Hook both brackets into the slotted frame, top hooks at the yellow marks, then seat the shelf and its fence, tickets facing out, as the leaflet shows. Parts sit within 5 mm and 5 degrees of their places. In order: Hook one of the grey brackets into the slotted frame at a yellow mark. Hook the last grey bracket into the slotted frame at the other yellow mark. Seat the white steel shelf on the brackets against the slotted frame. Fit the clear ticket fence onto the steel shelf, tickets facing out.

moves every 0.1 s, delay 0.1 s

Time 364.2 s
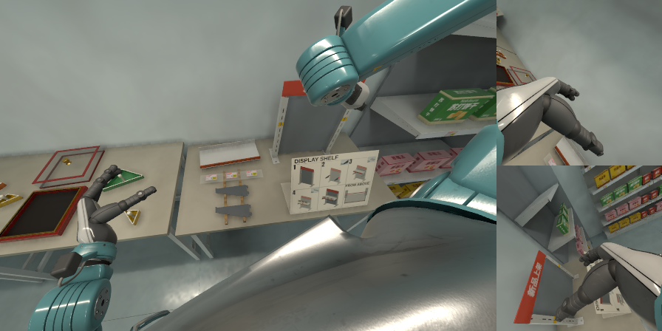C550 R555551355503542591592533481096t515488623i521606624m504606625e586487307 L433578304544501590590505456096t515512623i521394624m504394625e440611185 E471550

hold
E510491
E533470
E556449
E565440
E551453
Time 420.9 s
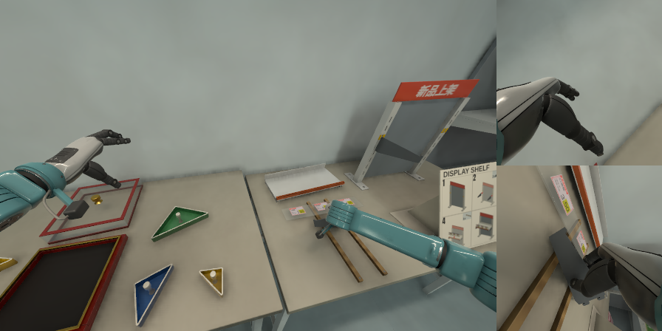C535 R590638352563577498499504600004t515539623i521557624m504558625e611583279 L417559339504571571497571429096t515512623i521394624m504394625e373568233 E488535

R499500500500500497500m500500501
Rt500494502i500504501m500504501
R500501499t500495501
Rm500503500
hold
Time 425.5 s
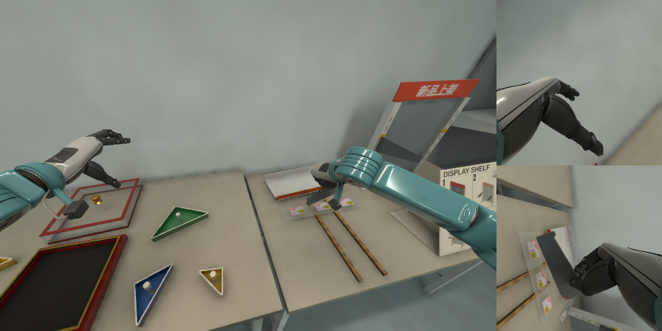C535 R562589357546583532440502580000t517540623i522552625m504557624e614566288 L417559339504571571497571429096t515512623i521394624m504394625e373568233 E488535

R456454510499469507500
R456455510499469507500
R456455510499470507500
R456455510499470506500
R457455511499470506500
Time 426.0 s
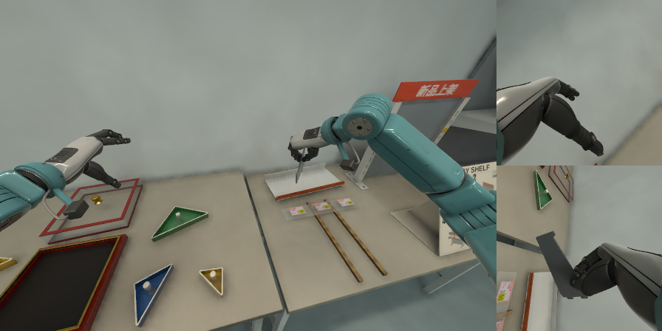C535 R537565363513587547407495536000t517540623i522552625m504557624e601560301 L417559339504571571497571429096t515512623i521394624m504394625e373568233 E488535

R460457510499471506500
R463461509499474505500
R471470507500480504500
R480479505500486503500
R490489503500493502500
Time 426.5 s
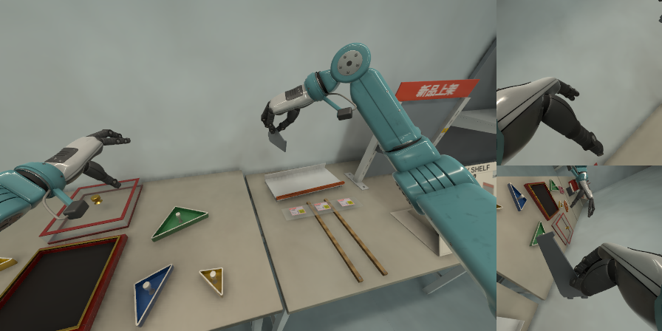C535 R517545367484588545401486491000t517540623i522552625m504557624e584550312 L417559339504571571497571429096t515512623i521394624m504394625e373568233 E488535

hold
R500500500501500500500
hold
B500499500
B500497500
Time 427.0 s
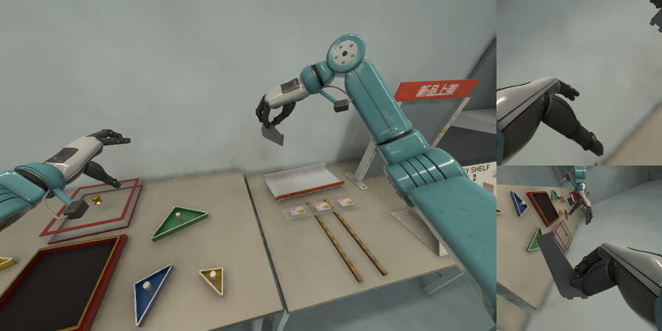C535 R515544368481588544402485487000t517540623i522552625m504557624e583550312 L417559339504571571497571429096t515512623i521394624m504394625e373568233 E488535

R501499500 B500493500
B499488500
B499482500
B499477500
B499473500
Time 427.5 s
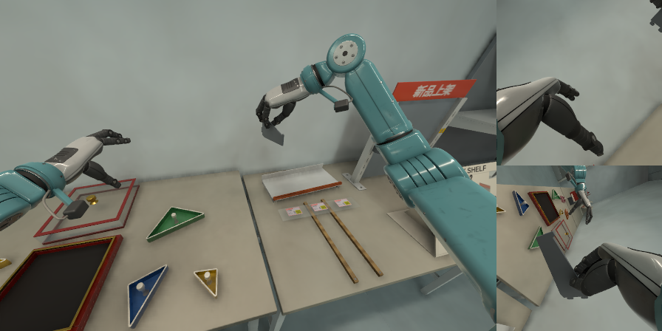C535 R516543368481588544402486487000t517540623i522552625m504557624e584550312 L417559339504571571497571429096t515512623i521394624m504394625e375568233 E488535

B499468500
B499464500
B498460500
B498455500
B498451500
